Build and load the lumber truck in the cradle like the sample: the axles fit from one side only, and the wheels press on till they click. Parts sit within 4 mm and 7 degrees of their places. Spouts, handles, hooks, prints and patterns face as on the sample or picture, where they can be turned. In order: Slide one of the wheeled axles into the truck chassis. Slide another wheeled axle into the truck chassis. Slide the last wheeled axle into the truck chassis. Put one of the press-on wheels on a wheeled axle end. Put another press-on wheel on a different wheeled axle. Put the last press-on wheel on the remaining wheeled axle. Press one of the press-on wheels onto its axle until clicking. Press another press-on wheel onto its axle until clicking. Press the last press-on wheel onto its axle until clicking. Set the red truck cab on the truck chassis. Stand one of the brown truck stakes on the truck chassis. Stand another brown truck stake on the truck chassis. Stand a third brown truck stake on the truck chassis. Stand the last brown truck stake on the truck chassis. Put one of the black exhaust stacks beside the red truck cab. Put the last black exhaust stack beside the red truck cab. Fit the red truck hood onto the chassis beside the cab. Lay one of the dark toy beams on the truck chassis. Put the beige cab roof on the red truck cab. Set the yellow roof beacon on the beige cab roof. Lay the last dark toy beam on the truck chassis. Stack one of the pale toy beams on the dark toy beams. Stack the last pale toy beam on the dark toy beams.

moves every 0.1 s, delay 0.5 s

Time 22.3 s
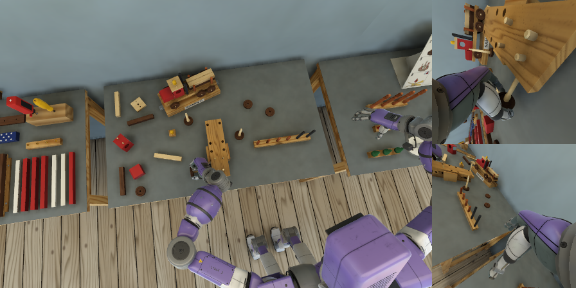C575 R657735331500600500430500572096t515488623i521606624m504606625r487607622e706714255 L477783293439577480516488402027t515483624i515427625m506455562r490458556e475719216

L506501501
L506500500
L506500500
L506500501
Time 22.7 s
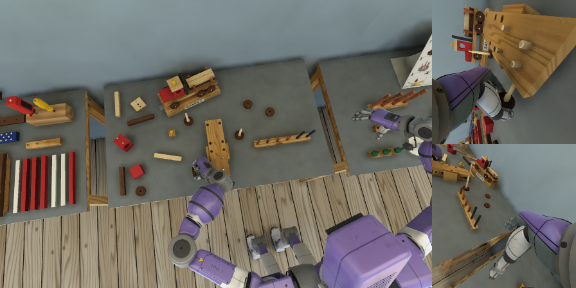C575 R657735331500600500430500572096t515488623i521606624m504606625r487607622e706713255 L479783294439577480516488402027t515483624i515427625m506455562r490458556e476718217

L506500501
L506500501
L506500501
L499499500
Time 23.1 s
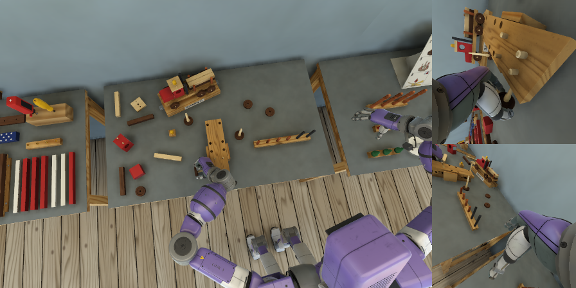C575 R657735331500600500430500572096t515488623i521606624m504606625r487607622e706714255 L482783294440577480517487402027t515483624i515427625m506455562r490458556e477719219

Lt505481497r500499500
hold
hold
hold
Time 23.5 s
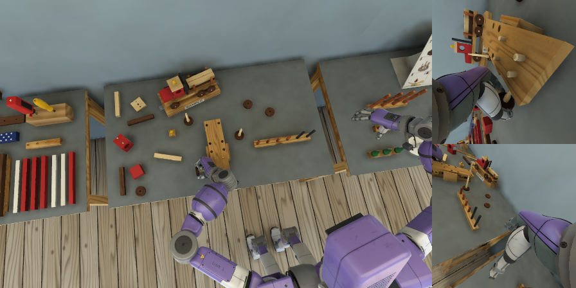C575 R657735331500600500430500572096t515488623i521606624m504606625r487607622e706714255 L483783294439577479518487402027t513483624i514426625m506455562r490458556e477719220

hold
L502499501501499496500t501484498i502516497
L503499501501498491500t501486498i502514497
L505499501502498487500t502487498i502513498
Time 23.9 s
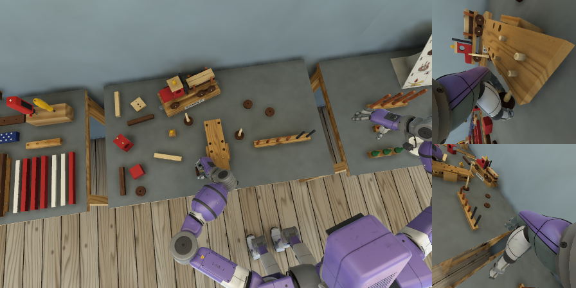C575 R657735331500600500430500572096t515488623i521606624m504606625r487607622e706714255 L483783294440577480517487402027t515483624i515426625m506455562r490457556e477719219

L507499501503498484500t503488498i501512498
L508498501503498482500i501511498
L505498500503498483500t501492499i501508499
L504499500503498483500t500496500
L504499501503498483500t499502502i499498502m500501512r500503510
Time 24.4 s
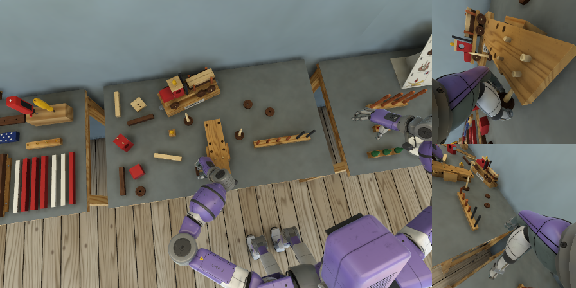C575 R657735331500600500430500572096t515488623i521606624m504606625r487607622e706714255 L483783294448583480518487402028t513483624i515426625m506455562r490457556e476718217

L503499501502498489500t499501502i499499502
Lt499499501i499501501
Lt500495500i500505500
Lt500494500i500506500
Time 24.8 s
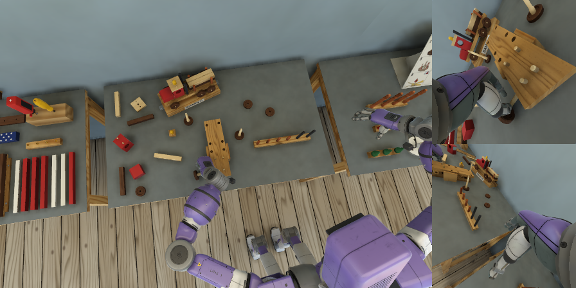C575 R657735331500600500430500572096t515488623i521606624m504606625r487607622e706714255 L487783295474595483517488402008t516470623i517440624m506455563r490457556e474718212

Lt500495500i500505500
Lt500495500i501506500
Lt501495500i501506500
Lt501499500
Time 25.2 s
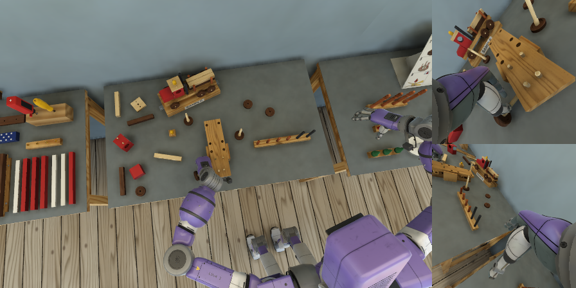C575 R657735331500600500430500572096t515488623i521606624m504606625r487607622e706714255 L488783295480597484518488402007t515470624i515440626m506456574r490460566e473718210

Lt501495498i501506498m500500499r500500499
Lt501490497i501509497m500500497r500500497
Li501508497
Lt501494498i501505498m500500497r500500497
